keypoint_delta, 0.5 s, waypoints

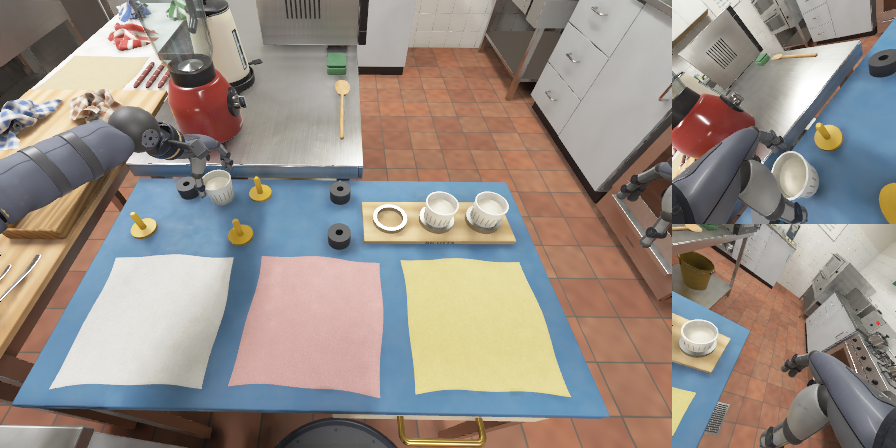R 500 405 335, 0 100 0, 26 0 96, 86, tips 15 -4 125, 24 97 126, 6 97 125, -10 40 66, -21 39 60. L -279 510 534, 0 100 0, -35 0 -94, 84, tips 15 2 125, 24 -96 126, 6 -97 126, -10 -40 66, -21 -39 59. Base. Head 0 52. Camera 1437, 0 79 62, 100 0 0

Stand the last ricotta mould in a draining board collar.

R500501499501500505499500496t500500500i500500500m500500500r500500499l500500500 L500508500503500507497500493t500496500i500504500m500504500r500500500l500500500 B500500500 E500499
